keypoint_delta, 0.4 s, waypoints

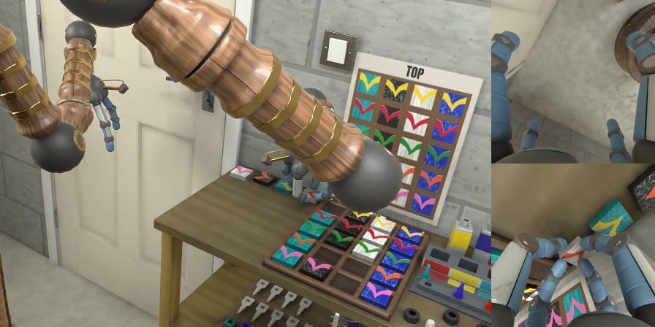R 232 632 1150, 18 94 29, 50 -34 79, 34, tips 0 -27 179, 29 0 180, 0 27 179, -28 0 179. L -407 607 1335, 0 100 0, 79 0 -62, 195, tips 0 110 179, 110 0 179, 0 -110 179, -110 0 179. Base. Camera 1461, 4 44 90, 100 -10 0

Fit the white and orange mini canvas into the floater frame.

R494501489503498504496503494t500503500i495499499m500497500r504500499 L500500500500501501500500501 B500500500
